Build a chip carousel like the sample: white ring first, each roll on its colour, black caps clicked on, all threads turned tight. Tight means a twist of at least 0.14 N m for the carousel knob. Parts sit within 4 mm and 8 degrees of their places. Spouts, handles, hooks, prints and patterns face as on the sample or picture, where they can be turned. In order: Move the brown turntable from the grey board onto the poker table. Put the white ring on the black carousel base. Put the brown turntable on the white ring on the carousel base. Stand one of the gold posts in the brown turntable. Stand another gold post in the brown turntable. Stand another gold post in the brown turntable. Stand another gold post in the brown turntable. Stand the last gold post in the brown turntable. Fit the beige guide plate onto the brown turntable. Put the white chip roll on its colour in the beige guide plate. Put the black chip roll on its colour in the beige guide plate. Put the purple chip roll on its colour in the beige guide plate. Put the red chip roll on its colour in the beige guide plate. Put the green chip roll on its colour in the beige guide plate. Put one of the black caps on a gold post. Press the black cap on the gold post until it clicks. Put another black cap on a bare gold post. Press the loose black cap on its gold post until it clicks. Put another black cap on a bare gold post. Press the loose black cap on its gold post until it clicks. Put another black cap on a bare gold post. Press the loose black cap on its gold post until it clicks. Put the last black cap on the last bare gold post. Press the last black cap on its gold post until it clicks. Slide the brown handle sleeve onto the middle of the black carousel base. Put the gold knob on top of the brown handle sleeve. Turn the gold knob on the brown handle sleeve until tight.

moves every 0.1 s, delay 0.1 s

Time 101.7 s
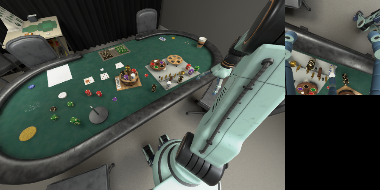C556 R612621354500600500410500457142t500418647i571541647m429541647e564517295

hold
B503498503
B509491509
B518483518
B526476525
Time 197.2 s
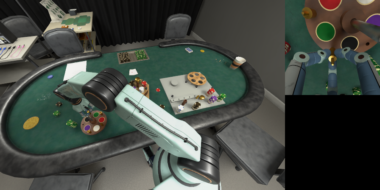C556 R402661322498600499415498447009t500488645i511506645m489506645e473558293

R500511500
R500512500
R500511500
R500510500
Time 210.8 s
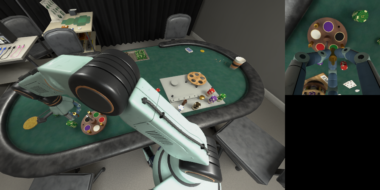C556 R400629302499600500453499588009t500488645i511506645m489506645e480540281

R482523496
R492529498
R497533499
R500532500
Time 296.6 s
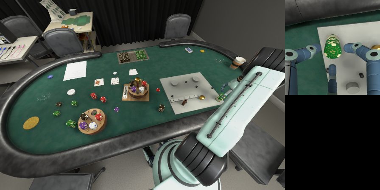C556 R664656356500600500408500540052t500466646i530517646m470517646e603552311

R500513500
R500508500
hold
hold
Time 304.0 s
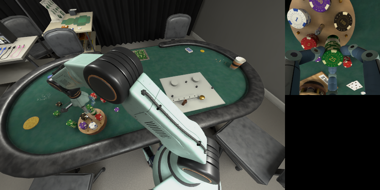C556 R412640320500600499456501590033t500476645i522512645m479512645e484540290

R500506500
R500512501500499500500
R500513501500498500500
R500510500
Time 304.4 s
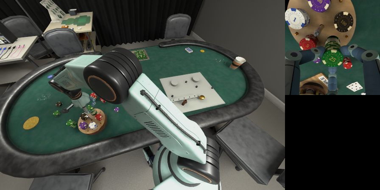C556 R412643320500600499455501589033t500476645i522512645m479512645e483542291

R500509500
R500510500
R500513500
R500515500
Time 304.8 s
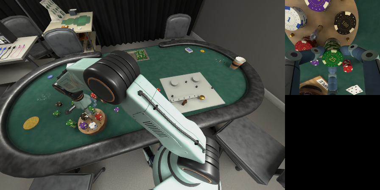C556 R412647320499600499454501589033t500476645i522512645m479512645e482543291

R500514500
R501511500
R501507499
hold
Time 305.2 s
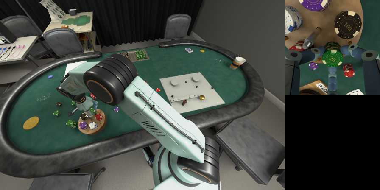C556 R412654320500600499454501589033t500476645i522512645m479512645e481546292

hold
R499501500t500515494i482487490m518489491
Rt500501500i499500500m501500500
Rt500498500i502501500m498501500
R500501500t500496500i503502500m497502500
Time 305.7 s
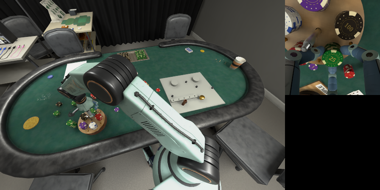C556 R412654320499600499454501589036t500474645i523513645m478513645e480546292

Ri503502500m497502500
Rt500497500m498501500
Rt500498500i502501500m497501500
Rt500497501i502501501m497502501
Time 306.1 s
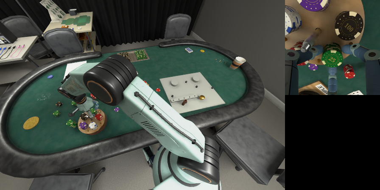C556 R412654320499600499454501589043t500470645i526515645m475515645e480546292

R500494500t500497501i503502501m497502501
R500483500t500497501m497502501
R508473504t500510501i491495501m509495501
R522470510t500507498i491495497m509495497
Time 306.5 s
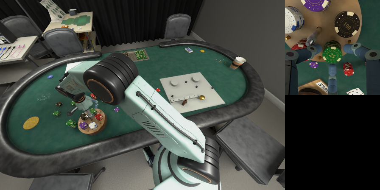C556 R414648321499600499454501589047t500469647i528516646m473516647e483543291

R535476516t500503500i497498500m503498500
R544487520t500504500i496498500m504498500
R548496523t500511497i488493496m512493496
R548500523t500503501i498499501m502499501
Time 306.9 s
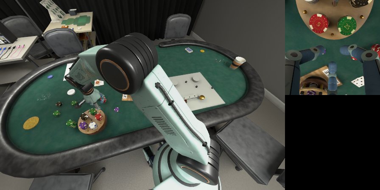C556 R431641329499600499454500589028t500478646i519511646m481511646e495532293

R549501523t500507497i491495496m509495496
R550501522t500515493i482490489m518490489
R550501522t500498501i503502502m497502502
R550501523
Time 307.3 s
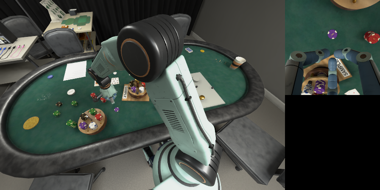C556 R453642338499600499454500589002t500489641i507504640m493504640e506526296

R550501523500499499500
R549502523
R549502523
R549501523
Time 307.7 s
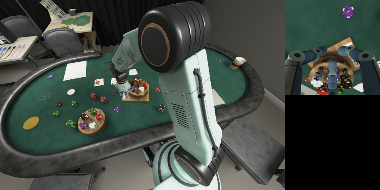C556 R475642348499600499453501588027t500478646i519511647m482511647e516523298

R549501522
R549502522
R550502523
R550501523
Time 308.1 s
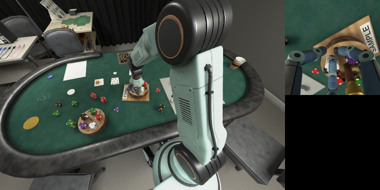C556 R493643356499600499453501588027t500478646i519511647m481511647e522522300

R550501523
R550501523
R549502523501499499500
R550502523
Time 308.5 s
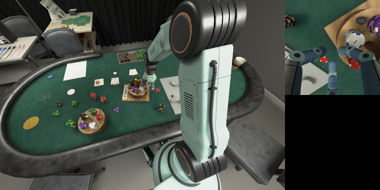C556 R518643367499600499453500588027t500478646i519511647m481511647e532523305

R549502522
R550501522
R550502522
R548501522
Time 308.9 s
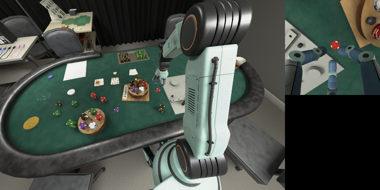C556 R539644377500600499453500588027t500478646i519511647m481511647e540526311

R548502522
R549502523
R550502523
R549501522
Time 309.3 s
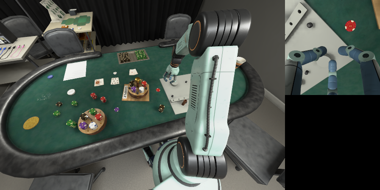C556 R561645387500600499452500588027t500478646i519511647m481511647e549532318

R549501521500499500500
R548502522
R549503522
R550502522501500499500
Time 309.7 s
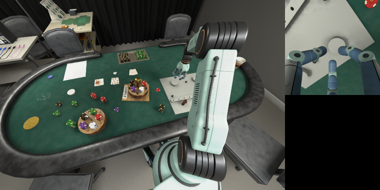C556 R582645396499600499452500588027t500478646i519511647m481511647e560541325

R548503522
R546505521
R540510518
R532516514
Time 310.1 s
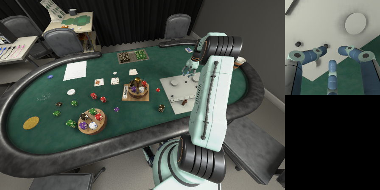C556 R602648405500600499452500587027t500478646i519511647m481511647e571554331

R522522510
R512527506
R505526503
R501520501
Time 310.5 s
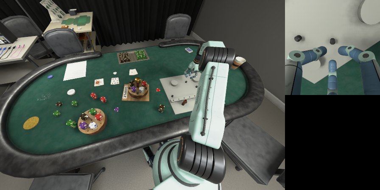C556 R609658408500600500452500587027t500478646i519511647m481511647e576564334

R500513500
hold
hold
hold
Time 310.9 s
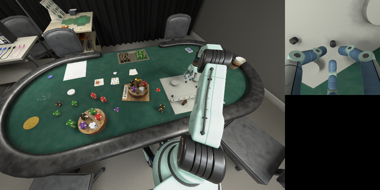C556 R609662408500600500452500588027t500478646i519511647m481511647e576566335

R499509499
R498518498
R498521499
R499519500
